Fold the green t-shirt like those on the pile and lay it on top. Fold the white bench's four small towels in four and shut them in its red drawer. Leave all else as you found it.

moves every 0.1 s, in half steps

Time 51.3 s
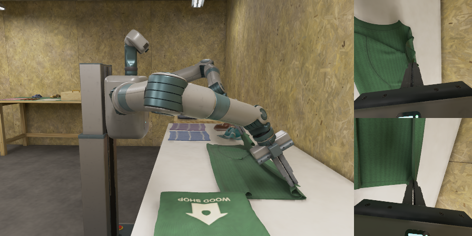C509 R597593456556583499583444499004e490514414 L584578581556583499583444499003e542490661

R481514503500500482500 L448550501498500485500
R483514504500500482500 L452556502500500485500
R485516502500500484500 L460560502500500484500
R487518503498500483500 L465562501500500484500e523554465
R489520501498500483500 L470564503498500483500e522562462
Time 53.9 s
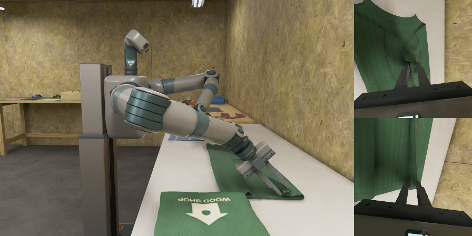C509 R590599457570571499571430499024e479523409 L573597581570571499571430500024e549507652

R502488500 L504488501
R485488502 L489490501
R464490503 L472492503
R448490503 L460492502
R441488504 L454490503
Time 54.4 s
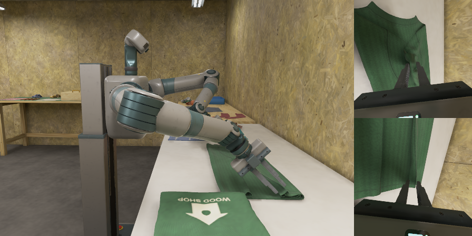C509 R585597457570571499571430499024e475523407 L570595581570571498571430500024e549506652

R439486503 L454488503
R443486504 L458486504e500492482
R460488504 L470490503
L483492502
R491496502
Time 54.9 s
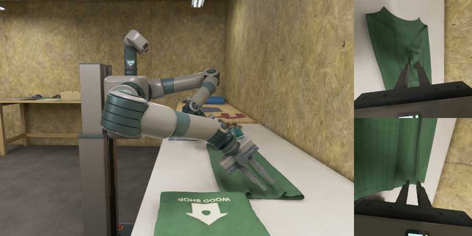C509 R576595457571571499571429499024e466525405 L563593581570571498571430500024e549505649

hold
R498498501
hold
R502496500499500504500 L503496503500500502500
R512490501500500510500e529482507 L514490501500500510500
R522486503499500520497e552470513 L527486500501500521497
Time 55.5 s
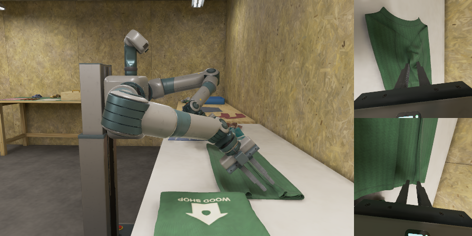C509 R577595457569572499572431500024e467525405 L564593581569573499573431500024e549504650

R532482504501500529500e571458520 L537482501501500529500
R536484505501500535500 L544482499501500535500
R540484506501500537500 L548484498501500537500
R540488506501500537497 L549486496499500537497
R540492506501500537500 L550492496499500537500
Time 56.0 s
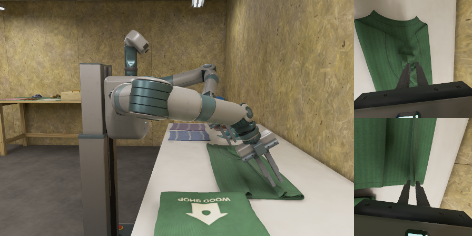C509 R585592458549587499587451499018e483515411 L573590581549587500587451499018e545497659

R542496506501500537500 L550496496499500537500
R544500507500500539500 L554502497499500539500
R544504507500500539496 L557510496499500539496e512524484
R546510507500500539500 L557518496499502539500
R541518508501500537500 L552526497501502537500
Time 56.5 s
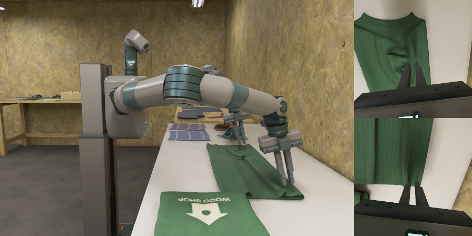C509 R594593458522597500597478499014e504509423 L585591580522598499598478500014e546500658

R535528507501500535500 L542536498501500535500
R525534506500500531500 L529540499500500531500
R516538504500500525500 L515546500500500523500
R499534504 L495538503500500515500
R481520503498500508500 L468524504
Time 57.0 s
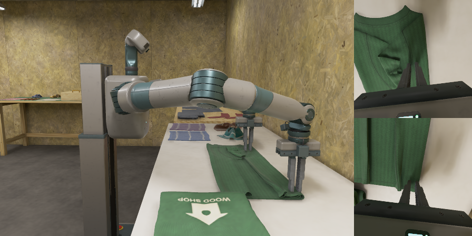C509 R600600459501600501600499499014e519512435 L592599580501600500600499499014e550511651

R467506502500500502500 L447508507500500502500e496496517
R458498502 L434500508
R458498502500500500497 L432498508
R458498502 L434498508
R458500502 L434498508
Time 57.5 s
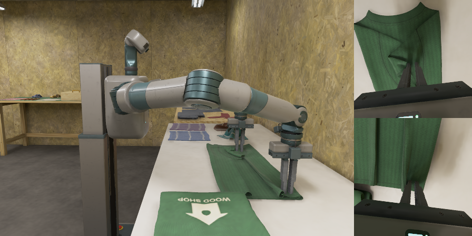C509 R592602459500600500600500499011e515512431 L579601580500600500600500499014e548509656

R458498502e476494482 L432498508
R458498504e477490484 L432498508
R458496504e477492484 L432498508
R458498504 L432500508500500500497
R458498504 L432500508e495490513
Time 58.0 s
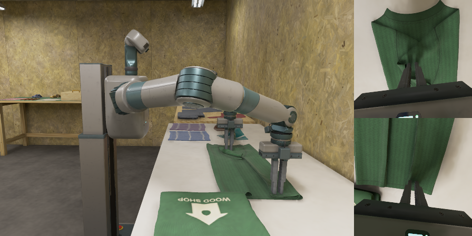C509 R584602460500600500600500499011e509510426 L565601581500600500600500499011e547506660

R458498502 L432500508e495490511
R458498502 L432498508e496490507
R458498504 L432498508e497492505
R458498504500500500500 L432498508e497492503
R464498503 L445498507500500502503
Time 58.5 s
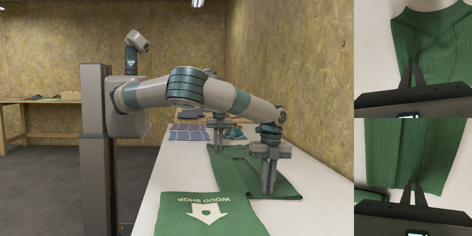C509 R575602460500600500600500499011e503510422 L551601583500600500600500499011e546504662

L466498504500500502503
L485500502500500502497
hold
L498500501
hold
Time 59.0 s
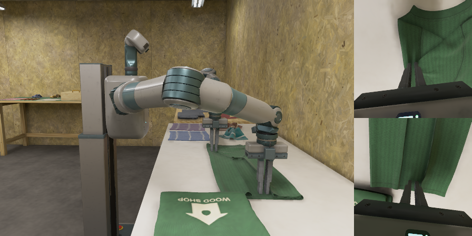C509 R573602460500600500600500499011e501510421 L547601583499600500600501499011e545504662

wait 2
R487478511500494500504 L502486507500492500505
R473458524500486500508 L507472512500482500510
R459436539500478500500 L514454520500470498500
R450428551500472500503 L518446525500462498504
R449434564500470500500 L524448529500458500500
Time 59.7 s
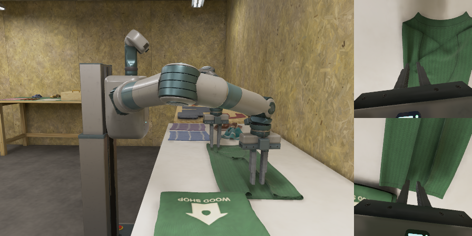C509 R567594465500600500600500510022e498508419 L549595585500600500599500514025e544500666

R451448572500468500500 L530456528500456500503
R451462581500468500500e513474514 L538468530500456500500
R453468589500468500505 L544478530500456500500
R451472597500466502500 L552484532500456500500
R451474603500466502500 L562488534500456500505e492496516
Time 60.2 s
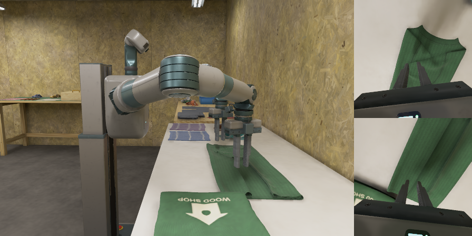C509 R557585482500600500594500533027e499502421 L558589591499600499590501545028e540497671

R452478608500466502500 L570488534500456500500
R453480612502468500504e554468549 L574490533500456498500
R456482617502468500500 L578490534500456498500
R460482618502468500500 L582492533500456498504
R466486621502468500500 L582492533500456498500
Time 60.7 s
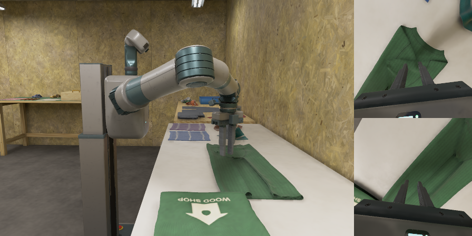C509 R548581505500600499584500555031e510496431 L574587598500600499571501571037e539497673

R470488620502466500503e576472583 L581494531500456498500e504508491
R476490620500466500500e576472591 L577494530500456500500e507506487
R483492617500468500500e575476597 L572496526500456500503e508506485
R490494615500468500500e572484598 L564496524500456498500
R496496614502468500503e568490599 L557498520500458498500
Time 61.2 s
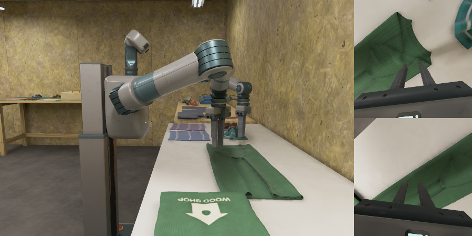C509 R543580530500600499568501573034e526490451 L590586605499600499544501590040e541498671

R499500613502466500500e565496603 L549506518500458498500
R500502614502466500500e561500604 L544514515500456498503
R502504614502466500500e556504607 L536526513500456498500
R504506616502466500504e551508608 L532532512500458498500
R504508616502466500500e547512609 L525532508500464498500
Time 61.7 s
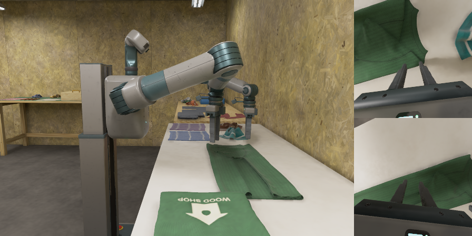C509 R543580554500600499548501588041e538488474 L600590608500600500514500599043e543500668

R504510616500466500500 L517524506500472500500
R504510616500468498500 L507514504
R504514614502468499500
R505516613502468499500 L498500500500498498500
R507516611502470500503e521524606
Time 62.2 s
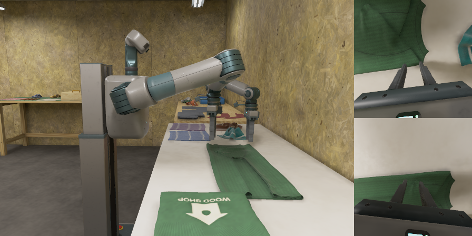C509 R544583579500600499525501597041e546492498 L602594609500600500501500600043e544502667

R506518609500472500500e516526607
R508520607500474498500e513530606
R507528605502476499500e510540601
R508536599502478499500e507546595
R507538580502484499500e503540577
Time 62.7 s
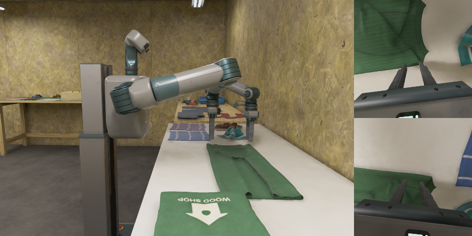C509 R546589602500600499506501600044e548499521 L602594609500600500501500600043e544502667

R506532559502488499500
R504520532
hold
R498502501
hold
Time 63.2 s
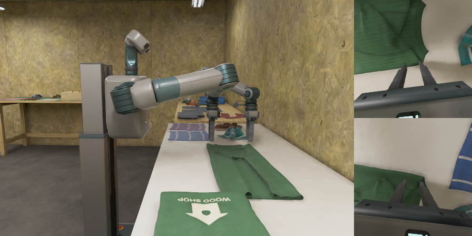C509 R547593610500600500501500600044e548503528 L602594609501600500501500600043e544502667

R496498499500500500500
hold
hold
R499498498
R499498496 L499498496
hold
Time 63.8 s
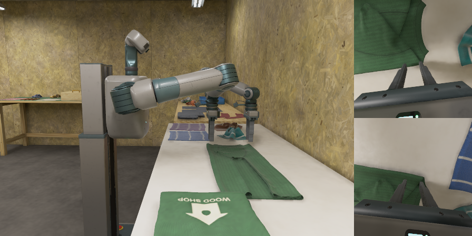C509 R547593610500600500501500600044e548503528 L602594609501600500501500600043e544502667

R497498495
L497496497
hold
R499498498
hold
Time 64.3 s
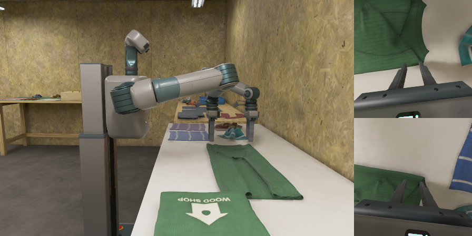C509 R547593609500600500501500600044e548502528 L602593609501600500501500600043e544502667

R499502498 L499502498500500500503
R499510498 L499510498
R499520498500500500503 L497520495
R497528497 L497528495
R497534497500500500504 L497534495500500500503
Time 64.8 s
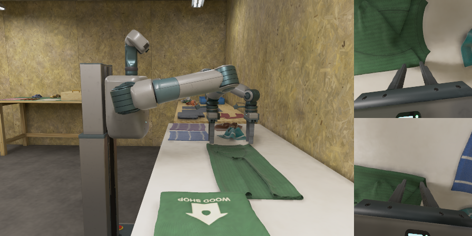C509 R547597609500600500501500600050e548504528 L602597608500600500501500600049e544504667

R496536499 L498536493
R496534499 L498532493
R497526497 L498524493
R499518498 L497516495
R499508498
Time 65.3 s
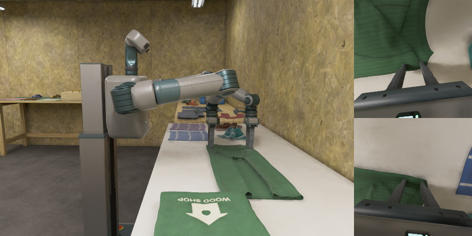C509 R547603609500600500501500600050e549509529 L602603607500600499501501600049e545508666

L498502500
hold
R499500498
hold
hold
hold
R499502498 L499502498
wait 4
R498502493500500500490 L497500495500500500490
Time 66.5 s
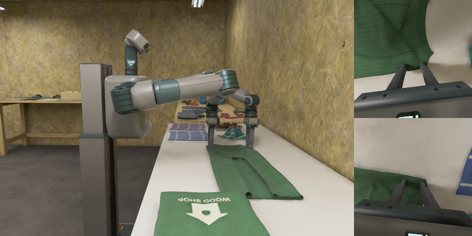C509 R546604609500600500501500600050e549509529 L602604607500600499501501600049e545509666

R499502489500500500490 L498500491500500500490
R498502485500500500490 L498500485500500500490
R498502485500500498490 L498500485500500500490
R498502485500500498490 L498500483500500500490
R498502485500500500490 L498500485500500500490
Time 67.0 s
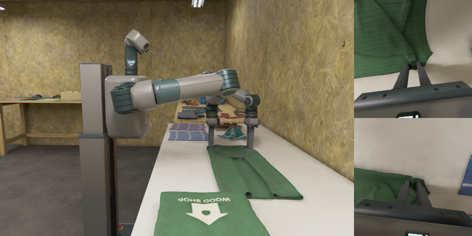C509 R546604607500600500501500600020e549509527 L602603605500600499501501600020e546509664

R498502485500500500490 L498500485500500500490e507502481
R498502483500500500490 L498500485500500500490e504498484
R498502483 L498500483
R498502483500500500494 L498500483500500500495
R497502487500500500495 L498500485500500500495
